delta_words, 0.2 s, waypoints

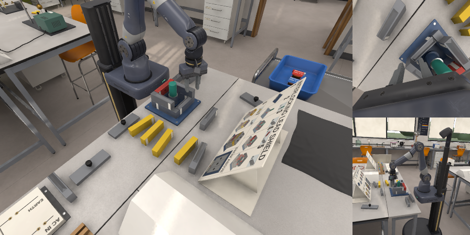R 58 523 691, -1 100 0, -93 -1 -37, 40. Base. Camera 644, -2 72 70, 100 3 0

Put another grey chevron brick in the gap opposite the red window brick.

R right 27 down 6 near 38 cw 21 B500500500
